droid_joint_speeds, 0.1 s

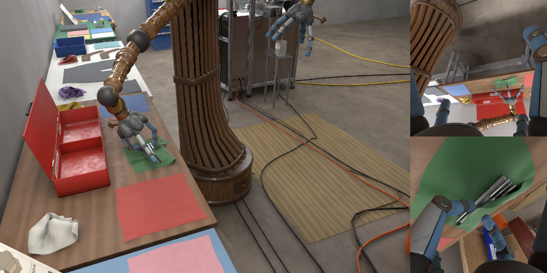R joints -62 -57 99 55 81 -88 -119, 175 -871 899, 27 34 -90, 53 73 43, 25, tips 0 -23 178, 146 0 158, 0 22 178, -146 0 158. L joints -1 84 -82 79 101 -89 -111, 561 -264 1240, -29 -18 -94, 94 -22 -25, 195, tips 0 110 179, 146 0 157, 0 -110 179, -146 0 157. Torso joints 532. Base. Camera 984 -1693 1599, -46 73 -51, 86 51 -3

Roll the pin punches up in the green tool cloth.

[0.18, 0.00, 0.01, 0.53, -0.36, -0.08, 0.54, 0.82, 0.000, -0.014, 0.000, 0.000, 0.000, 0.000, 0.000, 0.018, 0.000, 0.000, 0.000, 0.000, -0.01, 0.00, 0.00, -0.02, 0.00, 0.00, -0.01, 0.00, 0.000, 0.000, 0.000, 0.000, 0.000, 0.000, 0.000, 0.000, 0.000, 0.000, 0.000, 0.000, 0.003, 0.000, 0.000, 0.00]
